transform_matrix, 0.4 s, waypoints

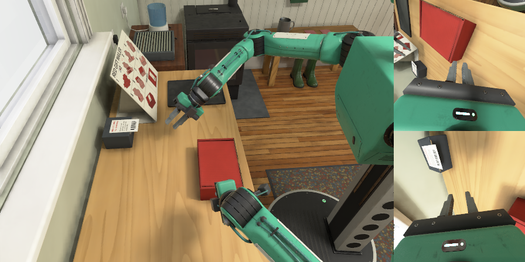R 760 -69 133, 68 30 -67, -66 -14 -73, 30. L 571 242 127, 19 -59 -79, -25 74 -62, 14. Base. Camera 604 674 836, 6 -71 -70, -100 -7 -1
right matrix: 0.314 -0.664 0.678 0.760 -0.943 -0.139 0.301 -0.069 -0.106 -0.735 -0.670 0.133; gripper: 0.030
left matrix: -0.949 -0.250 0.193 0.571 -0.316 0.744 -0.588 0.242 0.003 -0.619 -0.785 0.127; gripper: 0.014
base: 0.000 0.000 0.000

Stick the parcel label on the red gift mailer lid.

right matrix: 0.410 -0.340 0.846 0.884 -0.907 -0.053 0.418 -0.129 -0.097 -0.939 -0.330 0.089
left matrix: -0.949 -0.250 0.193 0.571 -0.315 0.744 -0.588 0.242 0.004 -0.619 -0.785 0.127
